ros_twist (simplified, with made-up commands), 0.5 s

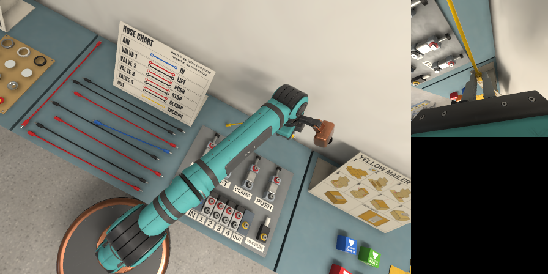R 865 -173 256, 26 -46 -85, 96 20 18, 14. Base. Camera 369 -26 961, 33 9 -94, 68 -72 17

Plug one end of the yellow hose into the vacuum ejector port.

twist: {linear: {x: -0.215, y: -0.094, z: 0.067}, angular: {x: 0.60, y: -0.33, z: -0.51}}
gripper: {position: 0.000}
cmd_vel: {linear: {x: 0.000, y: 0.000}, angular: {z: 0.000}}
